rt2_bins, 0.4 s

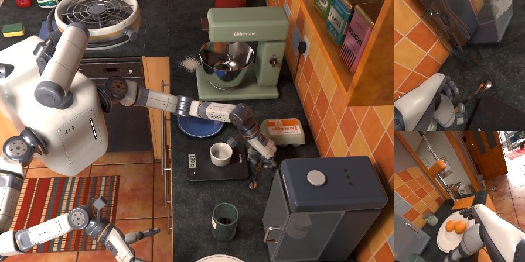R 565 -106 152, 57 74 -37, 79 -61 -1, 96, tips 15 -12 123, 21 106 124, 4 106 125, -13 107 122, -28 104 102. L 560 392 24, -1 0 -100, -97 -23 1, 13, tips 18 -28 106, 17 -67 108, 6 -44 75, -10 -40 66, -21 -39 59. Camera 921 -368 1112, -44 50 -75, 75 66 1

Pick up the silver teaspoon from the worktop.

0 127 124 129 128 128 128 0 128 128 128 128 128 128 128 128 128 128 128 128 128 128 128 129 128 121 128 128 128 222 128 128 128 128 128 128 128 128 128 128 128 128 128 128 128
